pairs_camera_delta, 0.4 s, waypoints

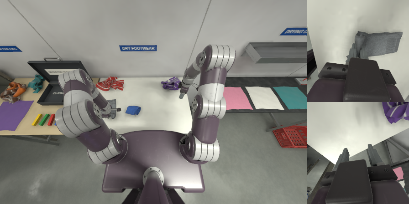R 227 -64 814, 0 49 87, 35 -82 46, 60. L -370 107 845, -25 38 89, 7 -91 41, 13. Base. Head 0 60. Camera 1687, 0 -50 -87

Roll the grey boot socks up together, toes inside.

R: position x=+0 y=+0 z=+0 rotation rx=-0.1 ry=-0.1 rz=+0.0 | L: position x=-2 y=-10 z=-6 rotation rx=-12.9 ry=-2.6 rz=-3.1 grip=-6 | base forward=+0 left=+0 turn_left=+0.0
